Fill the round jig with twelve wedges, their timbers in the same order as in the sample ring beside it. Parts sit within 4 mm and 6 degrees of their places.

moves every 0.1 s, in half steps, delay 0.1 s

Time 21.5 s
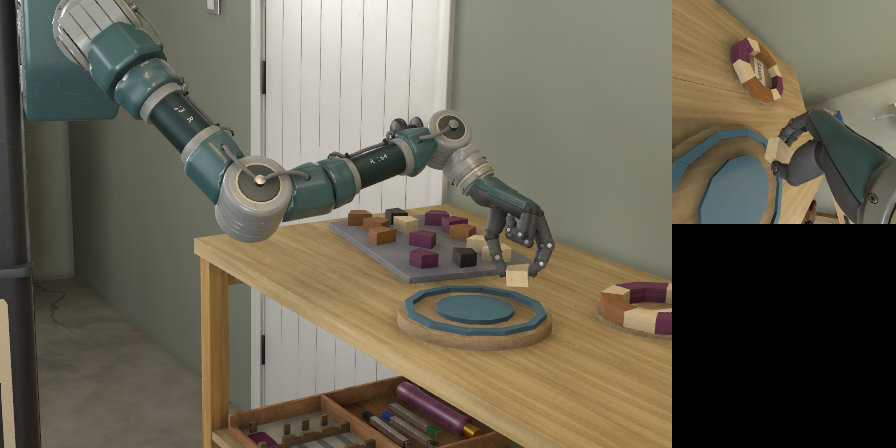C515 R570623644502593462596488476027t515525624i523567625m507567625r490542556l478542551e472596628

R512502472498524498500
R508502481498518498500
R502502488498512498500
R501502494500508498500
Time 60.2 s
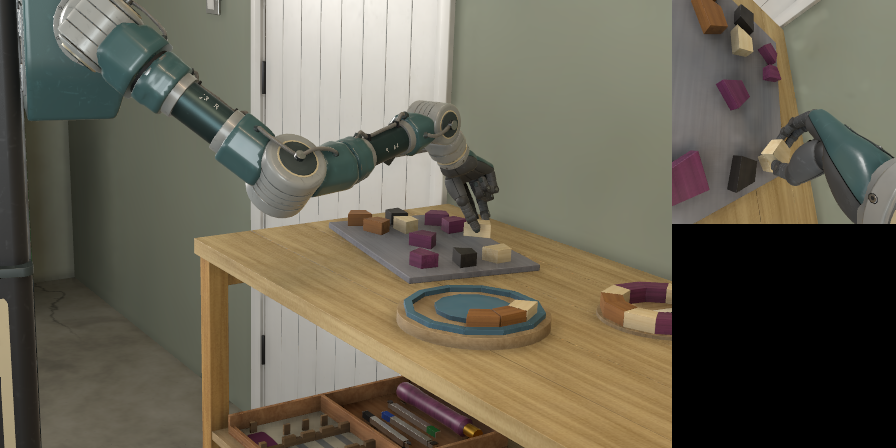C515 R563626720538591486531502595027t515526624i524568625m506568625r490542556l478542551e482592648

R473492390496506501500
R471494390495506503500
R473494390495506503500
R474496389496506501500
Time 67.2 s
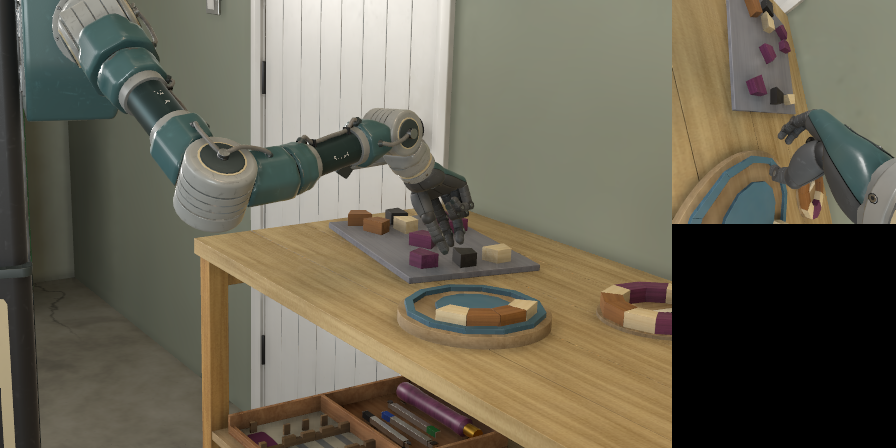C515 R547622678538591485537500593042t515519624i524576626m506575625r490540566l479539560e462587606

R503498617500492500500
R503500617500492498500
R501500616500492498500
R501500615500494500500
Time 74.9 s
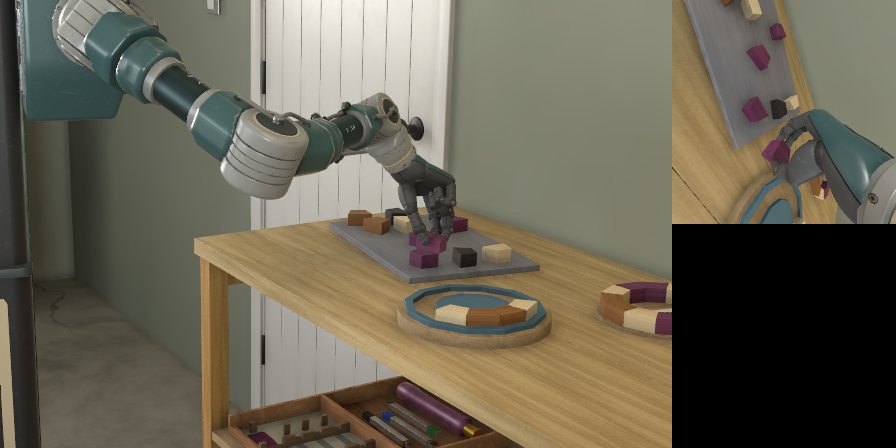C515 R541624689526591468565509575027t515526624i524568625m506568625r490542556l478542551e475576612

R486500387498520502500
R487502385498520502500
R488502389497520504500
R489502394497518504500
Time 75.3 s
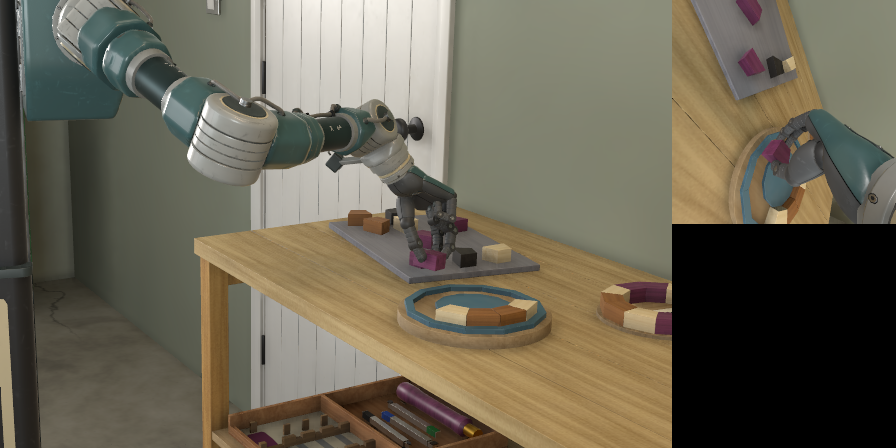C515 R539625665520591463575511566027t515526624i524568625m506568625r490542556l478542551e466569598

R489504404497518504500
R490504418498514502500
R491504435498512502500
R493504454498508502500
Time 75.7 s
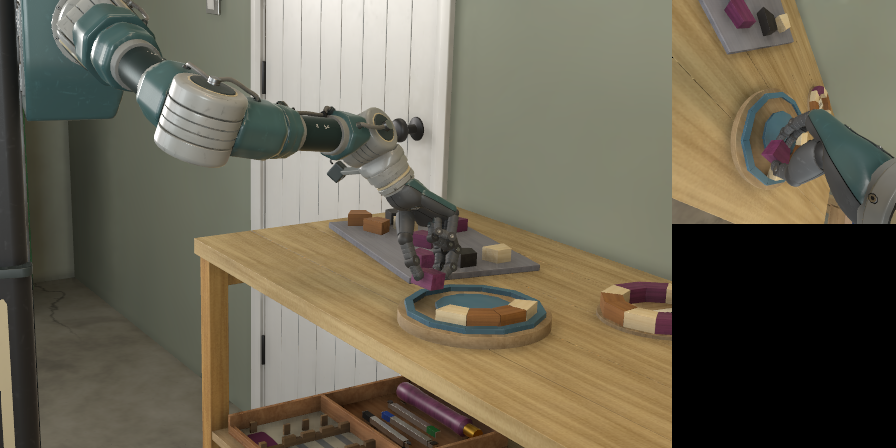C515 R537626645513591460582513556027t515526624i524568625m506568625r490542556l478542551e458561590

R494504468498506502500
R497502483498504500500
R498502489
R496502497
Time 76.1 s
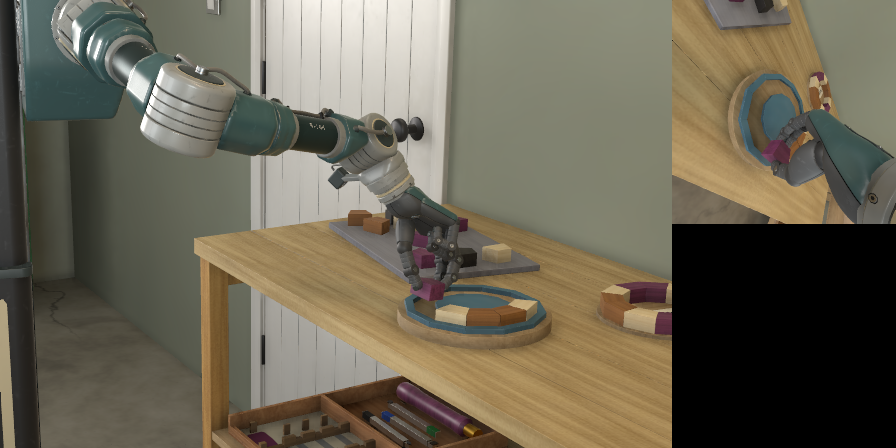C515 R537627637510590458584514552027t515526624i524568625m506568625r490542556l478542551e455558587

R496500499500500500500
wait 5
R497498504
hold
hold
hold
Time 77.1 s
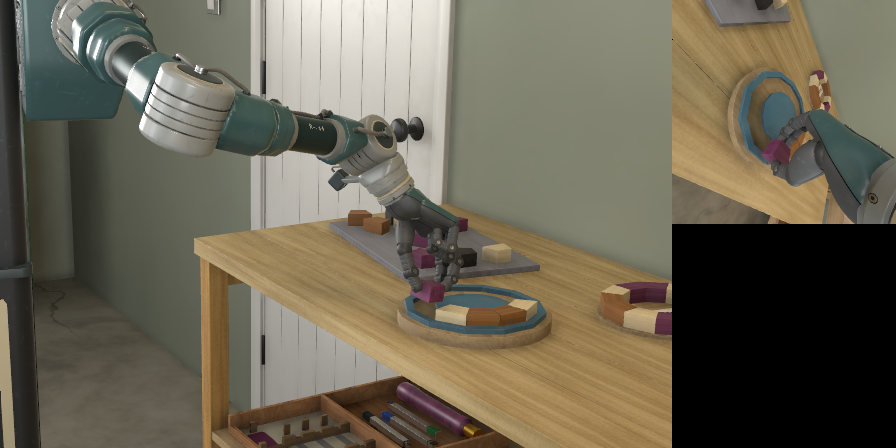C515 R537627637510590458584514552027t515526624i524568625m506568625r490542556l478542551e455558587

R499500506502500498500
R500504510
R500510510502500498500
R499518506
R502522502
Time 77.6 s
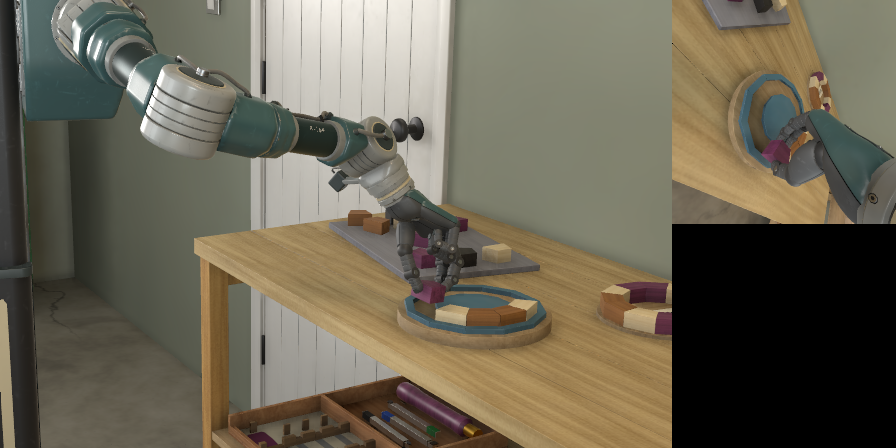C515 R537628638511591459584513552027t515526624i524568625m506568625r490542556l478542551e455559588

R504522503
R505514505
R505508505
R507504506500500498500
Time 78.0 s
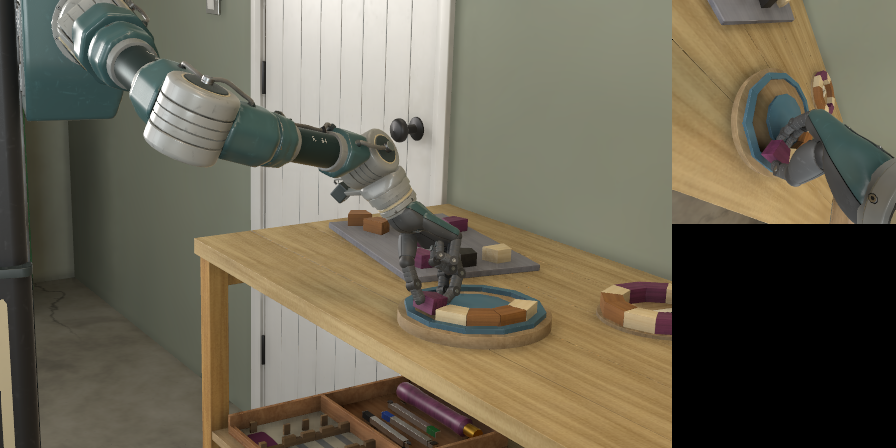C515 R538633639511591460585513552027t515526624i524568625m506568625r490542556l478542551e456562589

R507502506503500495500
R502502502507500487500
R494502499510500482500
R492504498509500484500
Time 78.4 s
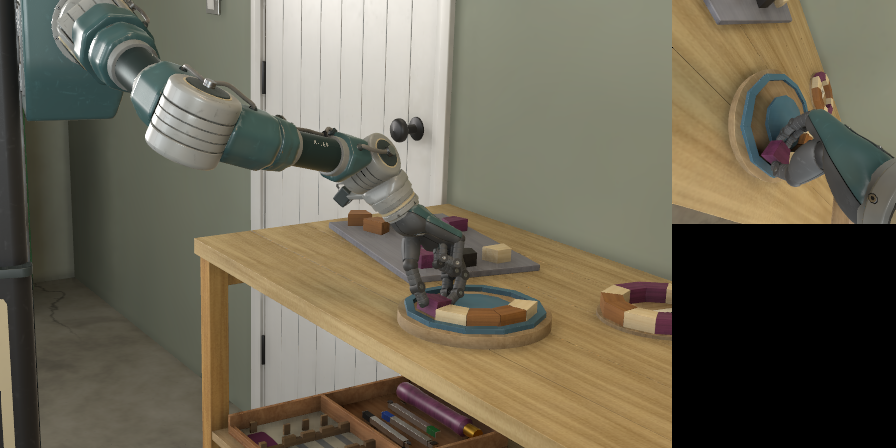C515 R540634639514591461585509552027t515525624i524567625m506567625r490542556l478542551e456562589

R494504499506500489500
R494502501
Rt501515496i499493498m500494498r500501500
Rt500505499i500498499m500498499
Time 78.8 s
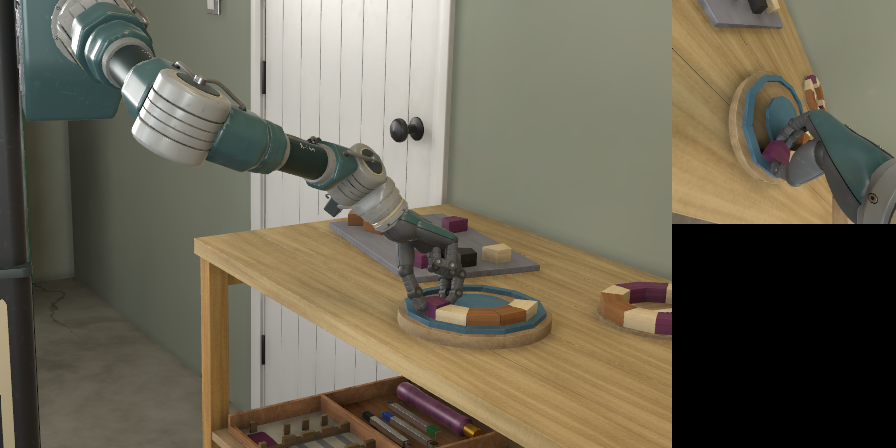C515 R539635639522591466585499552027t515525624i524567625m506567625r490542556l478542551e453561587

Rt500499500i500501500m500501500r500499500
Rt500499500i500501500m500501500r500499500
Rt500498500i500502500m500502500
Rt500498500i500503500m500502500
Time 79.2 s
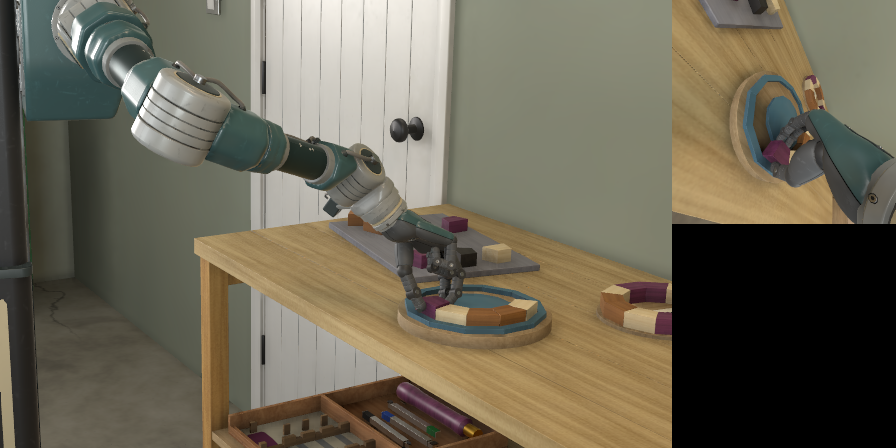C515 R539635639522591466585499552030t515523624i524568625m507569625r490542556l478542551e453561587

Rt500495500i500507500m500505500r500500501l500499501
Ri500507500m500505500r500499504
Rt500498500i500507500l500499504
Rr500499507l501498506
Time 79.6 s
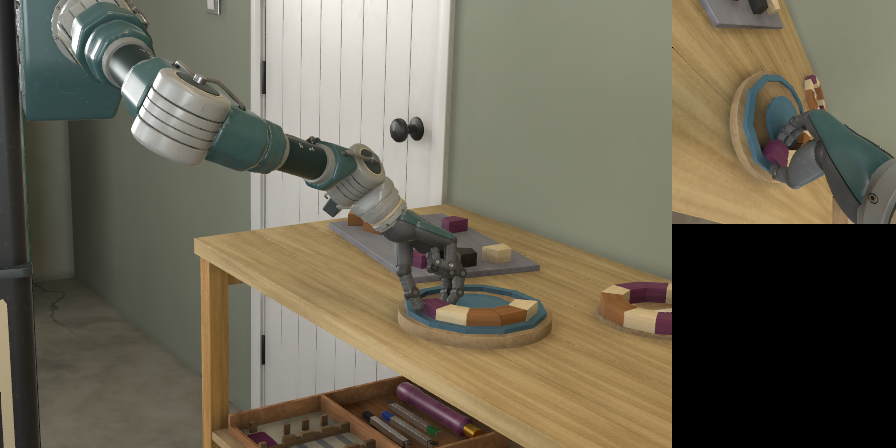C515 R539635639522591466585499552039t515519624i524573625m507573625r490541557l478541552e453561587

hold
Rr500500504l501500503
Ri500501501r500500502l500500502
Ri500500501r500500502
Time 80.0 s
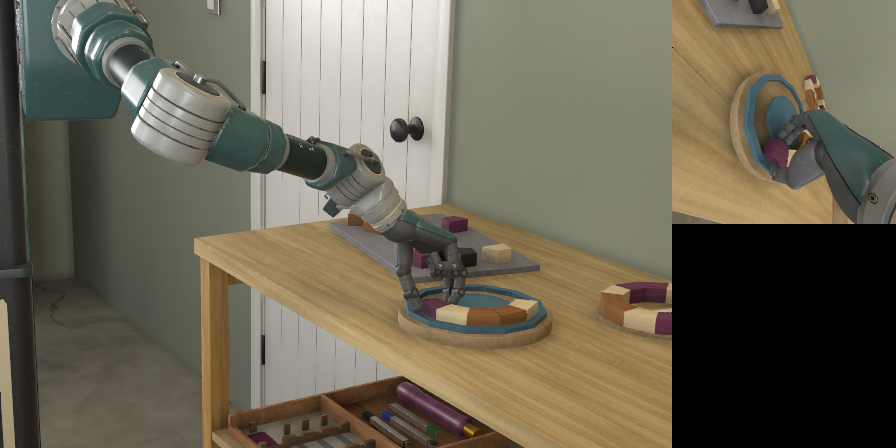C515 R539635639522591466585499552041t515519624i524577625m507575625r490540564l478540558e453561587

hold
Ri500499500l501500501
R498496500t500499500
R498488500
R498478502l500499501
R497468504i500499500
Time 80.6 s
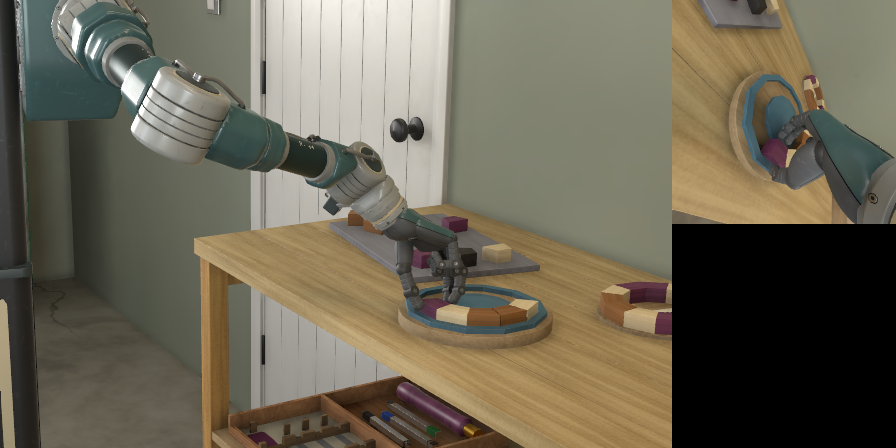C515 R539633639522591466585499552042t515519624i523576626m507575625r490540566l479540559e453560587

R497462516500498498500
R498458538502494500500
R501462567500490500500
R503470597500488500500e539532530
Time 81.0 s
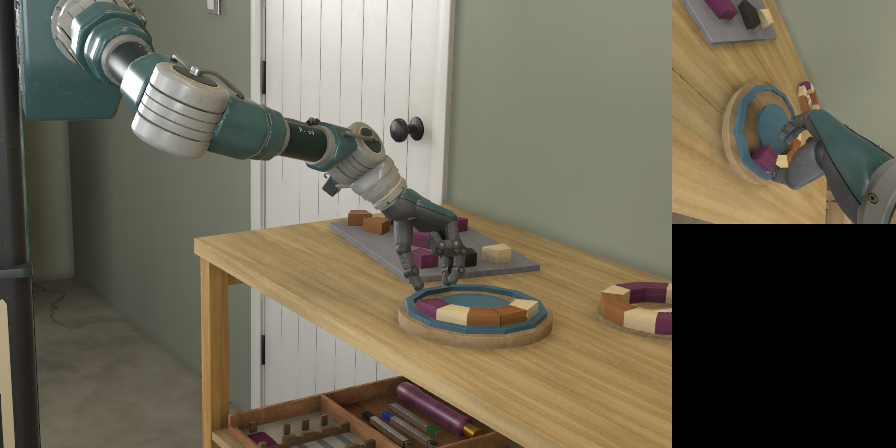C515 R539626643523592467584499554041t515518624i523575626m507575625r490540566l478539560e453559586

R502480613500488500500e549540541
R503484617500488500500
R501490616500486500500
R501494616502486502500
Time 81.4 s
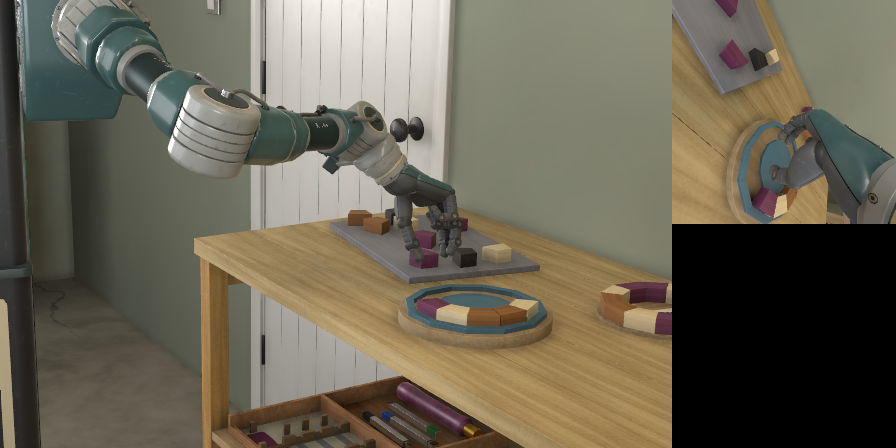C515 R540622665525592469579499561041t515518624i523575626m507575625r490540566l478539560e462566594

R501496616502486502500
R501496616500488500500
R501498616500488500500
R501500616500488500500
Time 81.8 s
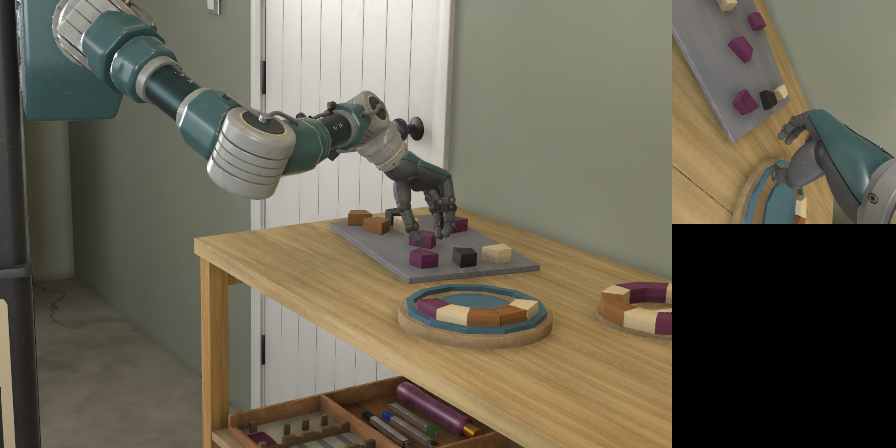C515 R540621689527592471573500568041t515518624i523575626m507575625r490540566l478539560e473576608

R501502615500486500500e542522582
R501504615500486500500e540518586
R503506615502488500500e535516589
R501510616502488500500
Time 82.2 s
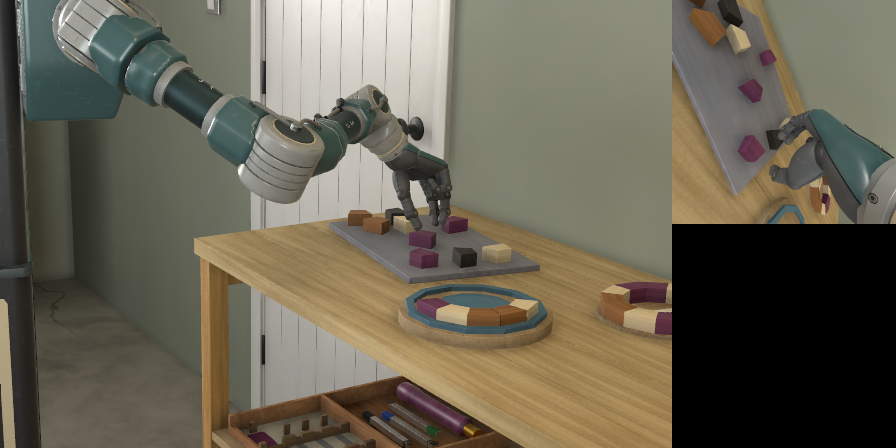C515 R541622712529592474567500575041t515518624i523575626m507575625r490540566l478539560e481581626

R502510611502488498500
R500512602500488500500
R501514584500490500500
R499514567500492500500
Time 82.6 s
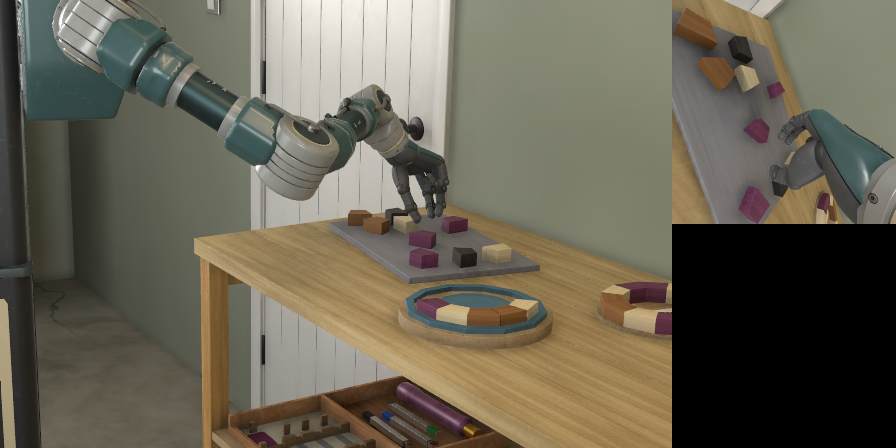C515 R541624733530592476560501580041t515518624i523575626m507575625r490540566l478539560e486584644

R499514543502494498500
R497512524
R498510510
R497504504500498500500
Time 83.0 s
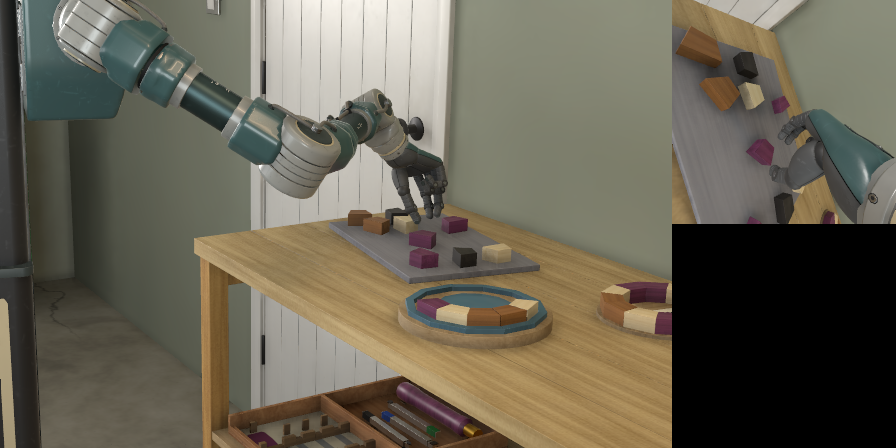C515 R542627741531592478558500582041t515518624i523575626m507575625r490540566l478539560e487586652

R498500502
hold
hold
R496510501
R495524503t500502500i500498500m500499500
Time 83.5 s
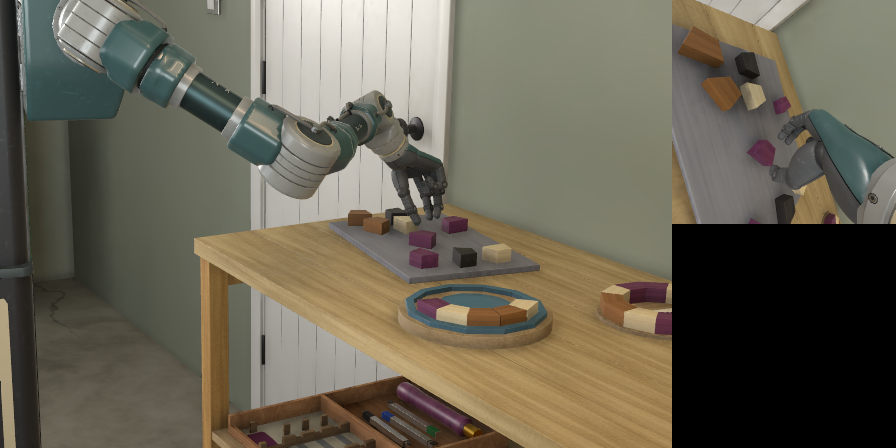C515 R542628742532592478557500582041t515518624i523575626m507575625r490540566l478539560e486586653

R495532503t501505500i500497500m500498500l500500499
R498530502t500502500i500498500
R498526500t501505499i500497499m500497499
R498520502t500499500i501500500m499500500l501500500
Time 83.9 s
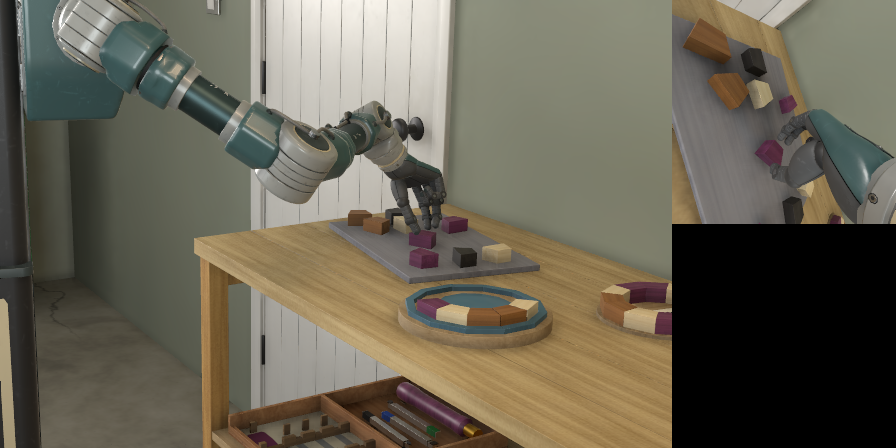C515 R541633742532592478557500582036t515522624i523573626m507573625r490540566l478539559e485588653

R498512502i500501500m500501500
hold
hold
hold
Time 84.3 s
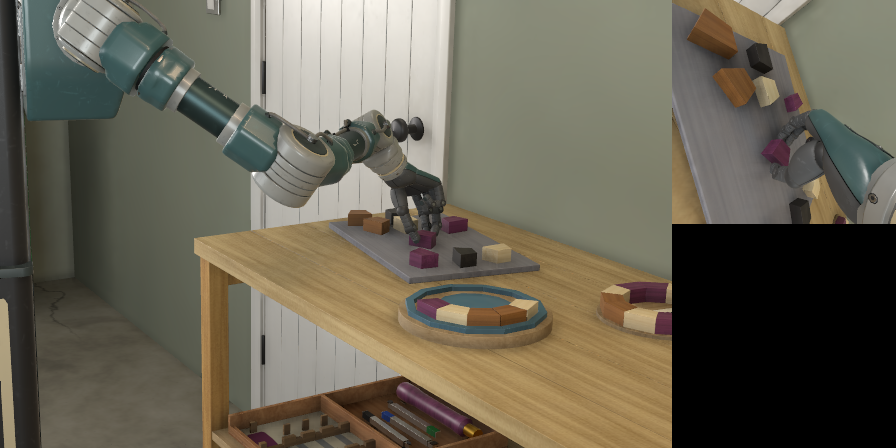C515 R541636742531592478557500582037t515521624i524573625m506573625r490540566l479539559e484589654

Rt500504500i500495500m500495500
hold
Rt500504500i500495500
Rt500504500i500495500m500495500
Rt500504499i500498499m500498499
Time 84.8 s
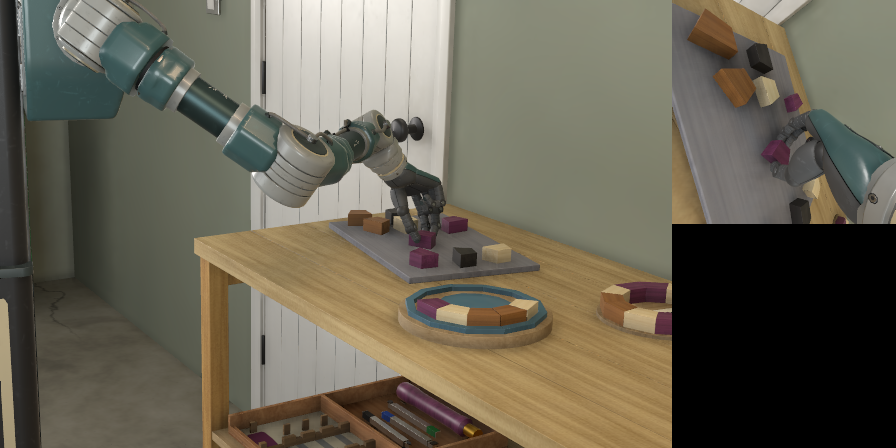C515 R541636742532592479557500582030t515524624i524569626m507569625r490540566l479539559e484589654

Rt501512497i499495498m499495498r500500498l500501498
Rt502519495i499492498m499493497r500500497l501500497
Rt502519495i499491498m499492497
Rt501519495i499490498m500491497r500500497l501500497
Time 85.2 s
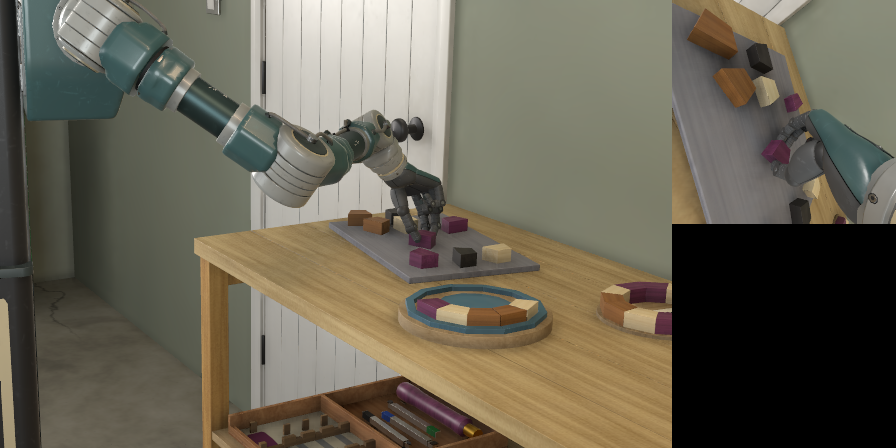C515 R541636742532592478557500582027t515526624i523568625m506568625r490540564l479539557e484589654

Ri499489497r500500497
Rl500500498
Rr500500497l500500498
hold
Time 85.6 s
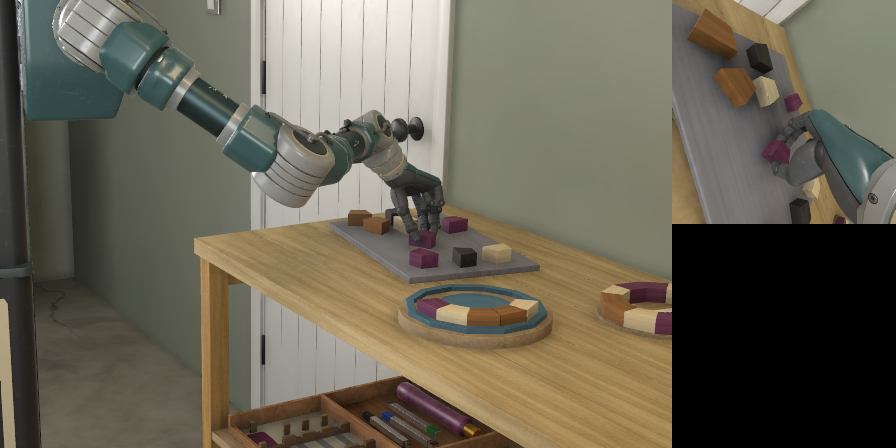C515 R541636742532592478557500582027t515526624i524567625m506568625r490540561l479539555e484589654

Rt502519495r500501497l500501498
R498490502e506490499
R498480502
R498466500r500501498l500501499
R497460495500502500500
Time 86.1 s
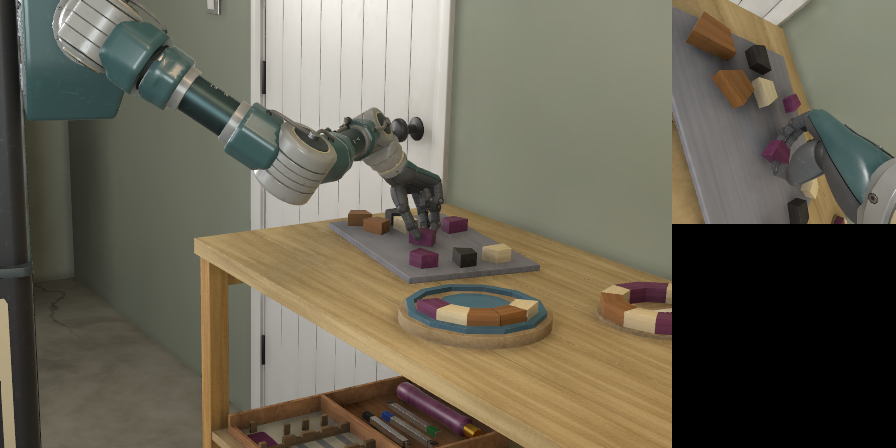C515 R542634742532592479557500582027t515526624i524567625m506568625r490541558l479540552e485588653

R495458474498510502500
R494466448498518502500r499501499l500501499
R492474419496526501500
R490482400495530503500
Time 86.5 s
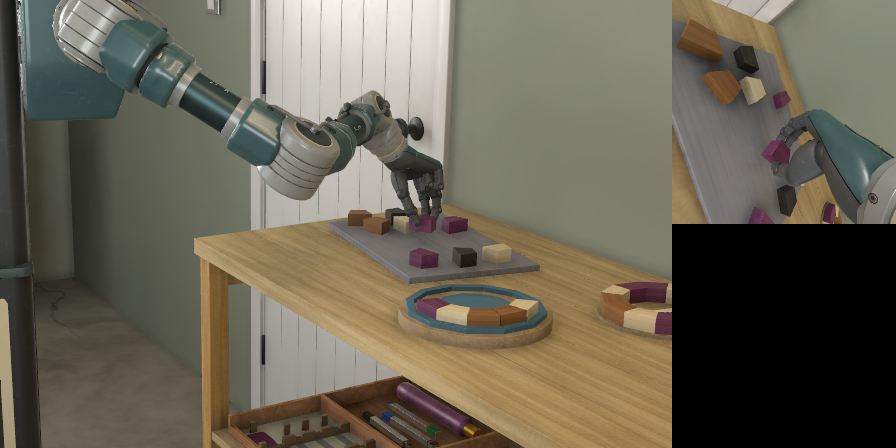C515 R541627737530592476562501579027t515526624i524567625m506568625r490541556l478541551e486586650

R489488394495532503500
R489492392495532503500e485490432
R489494392495532505500e483486431
R491494392497532505500e479486432
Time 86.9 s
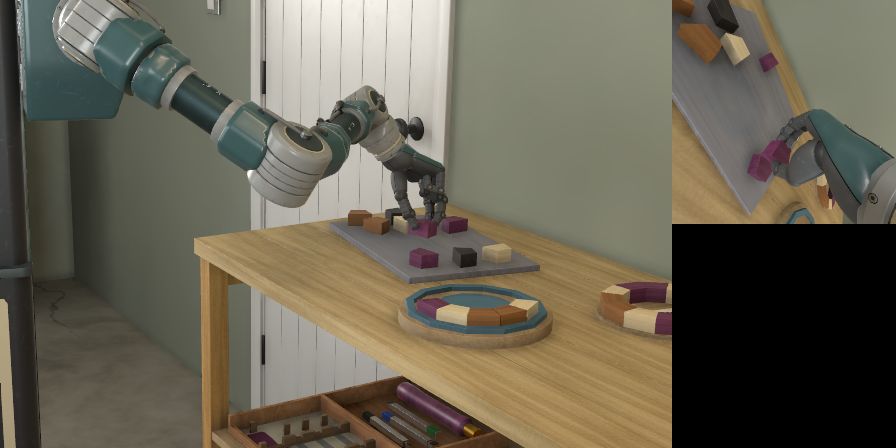C515 R539625715522592468577503564027t515526624i524567625m506568625r490542556l478542551e483585636

R491496392497532505500e475488434
R490498390497532504500e474484436
R490498390495532505500
R490498390497532505500
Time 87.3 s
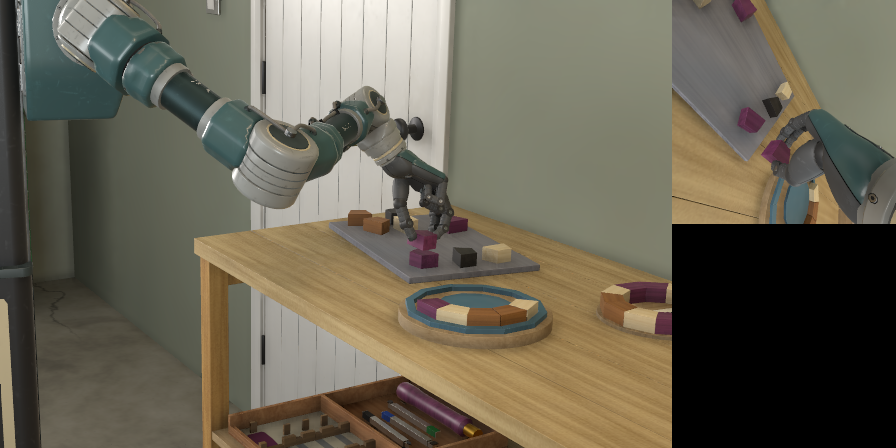C515 R538624693511592463589507545027t515526624i524567625m506568625r490542556l478542551e479582622

R491500392497532505500
R489502392497532504500
R490502398497530504500
R491502404499528504500
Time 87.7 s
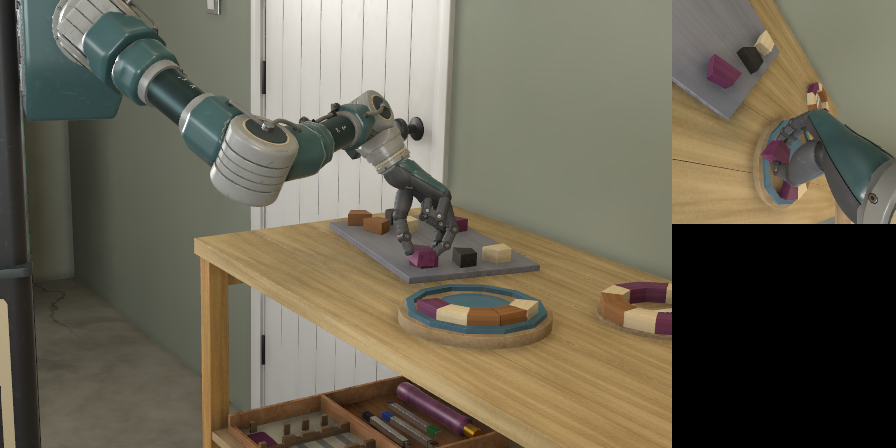C515 R536624670500592461596511524027t515526624i524567625m506568625r490542556l478542551e472578610

R494504421499524504500
R494504438497520504500
R495506456498514502500
R496504469500508502500
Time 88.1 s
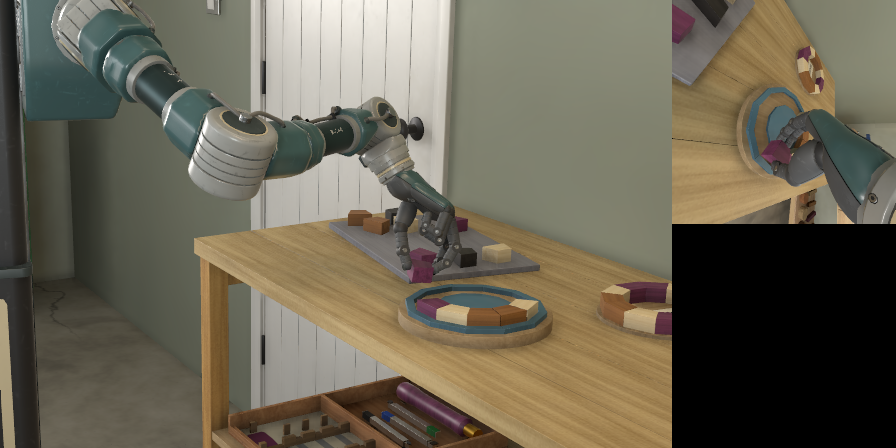C515 R535625653491592461599513507027t515526624i524567625m506568625r490542556l478542551e467574602

R496504481500506500500
R498502491
R496502499
R498500500
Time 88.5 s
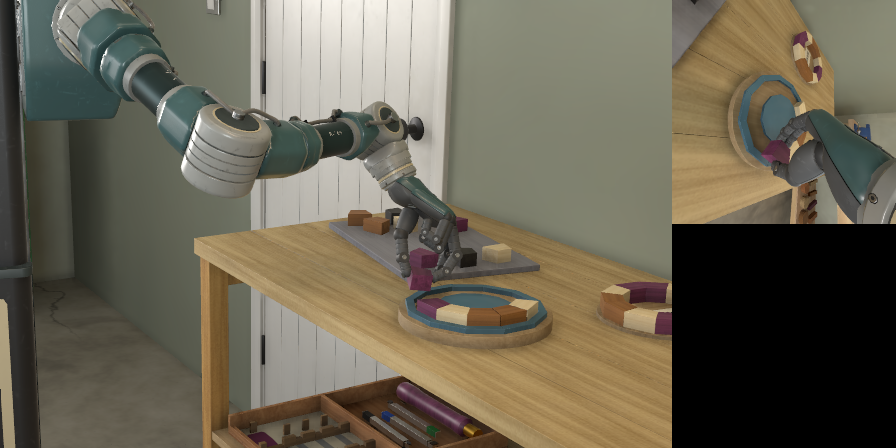C515 R535627649488592462599514502027t515526624i524567625m506568625r490542556l478542551e465573600

R498500502
hold
hold
R500510502502502500500
R502522502e502502502
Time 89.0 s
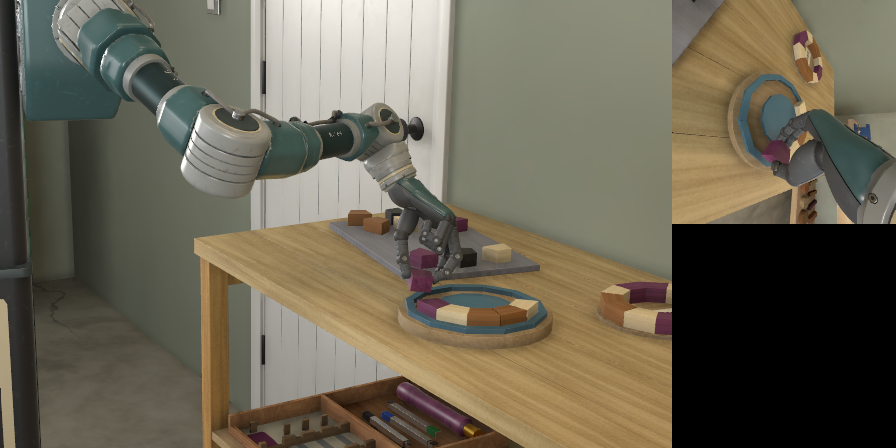C515 R535627648488592461599514502027t515526624i524567625m506568625r490542556l478542551e465573600

R504528503502502498500
R504524501
R504518499
R506510499
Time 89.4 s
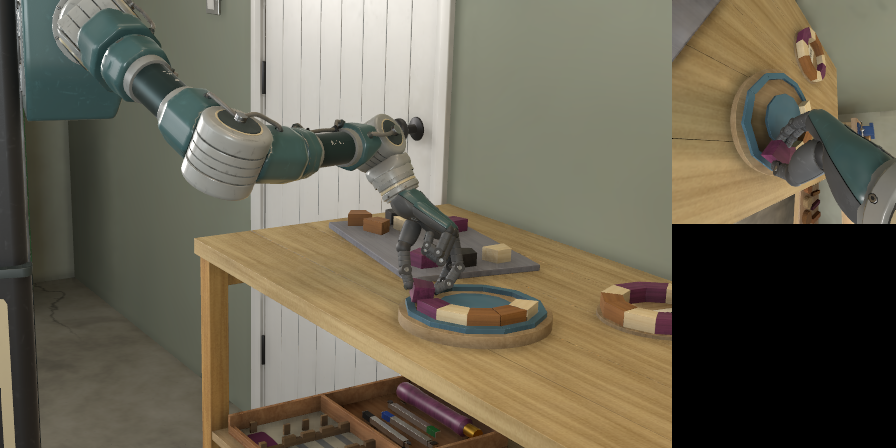C515 R536632649488592463599513501027t515526624i524567625m506568625r490542556l478542551e465574601

R508506500500500498500
R508502502499500494500
R500502502500500488500
R493502503500500482500
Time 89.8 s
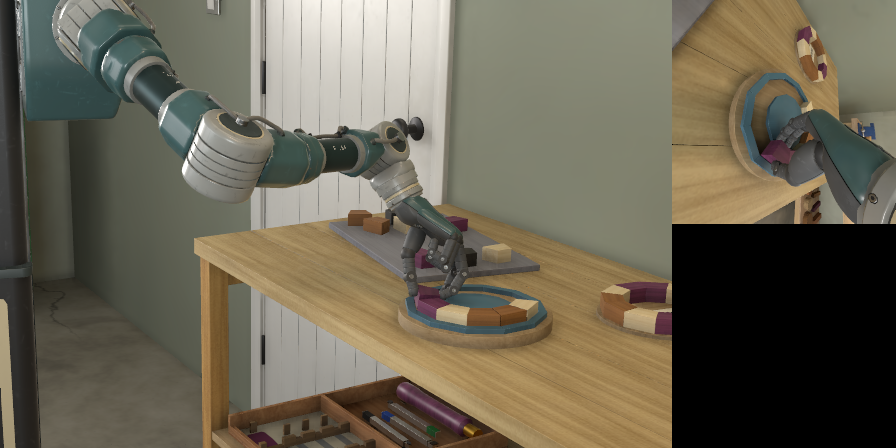C515 R538634648489592463599512501027t515526624i524567625m506568625r490542556l478542551e466575601

R492502500500500482500t503520494r500501500
R492502500501500486500
R494502501500500492500
R494502501t502515496i499493498m500494498
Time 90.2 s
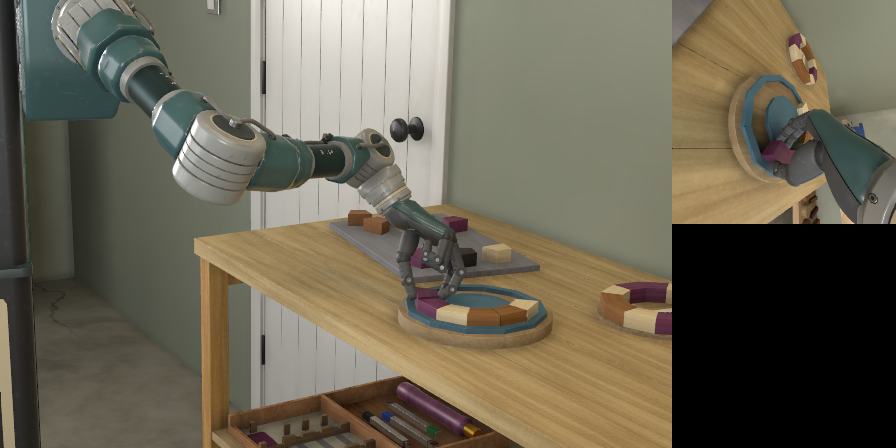C515 R537635648500593463600501501027t515525624i524567625m506567625r490543556l478542551e463576599

Rt500505499i500497499m500498499
Rt500499500i500501500m500501500
Rt499498500i500501500m500501500
Rt500498500i500502500m500502500
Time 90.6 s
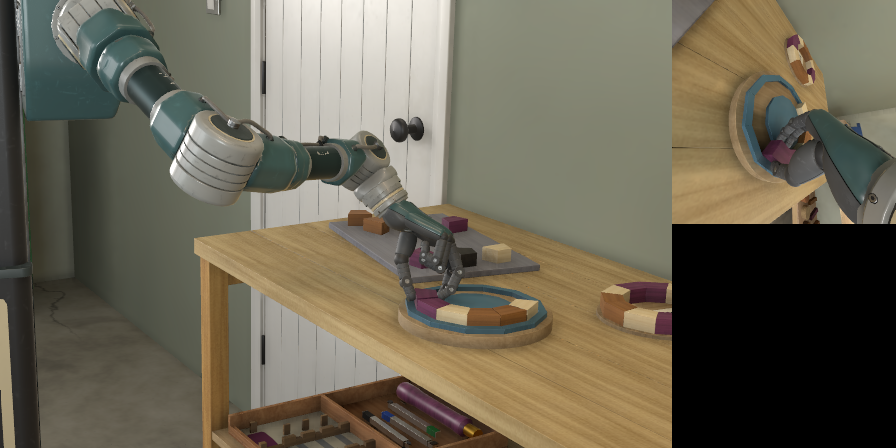C515 R537635648501593463600499501029t515524624i524568625m507568625r490543556l478542551e463576599

Rt500498500i500503500m500502500
Rt500496500i500506500m500505500r500499501l500499501
R498500502i500507501r500500503
Ri501507501r500499504l501498505
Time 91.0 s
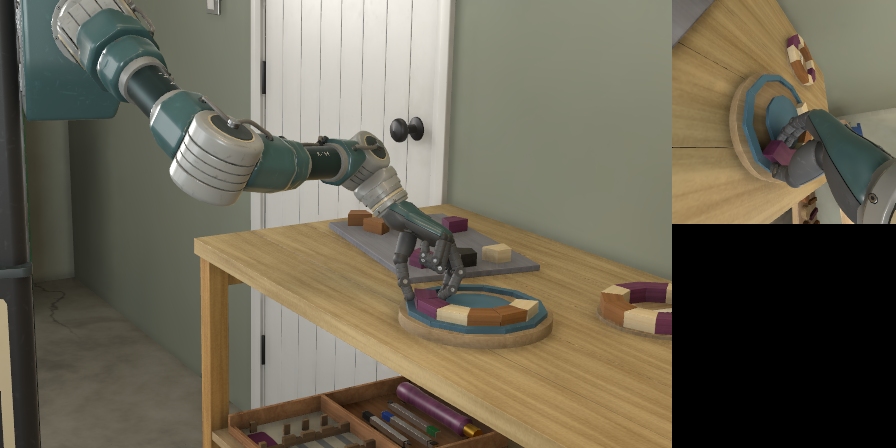C515 R537635648501593463600499501034t515522624i523570625m507571625r490543556l478542551e463576599

Ri501507501r500497504l501499503
Rr500498506l501499506
hold
Ri501505500l500499504
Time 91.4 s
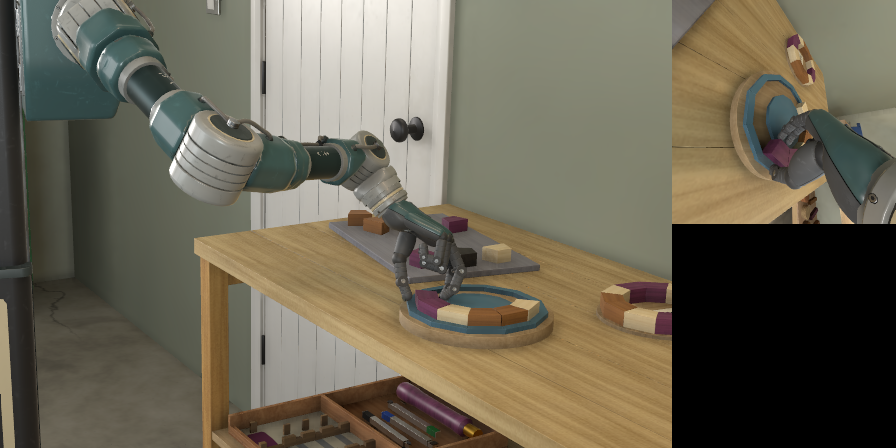C515 R537635648501593463600499501040t515519624i523574625m507574625r490540561l478540555e463576599

Rm500501500r500500502l500500502
Rr500500502
Ri501502501
R498496502i500502501
R498490502
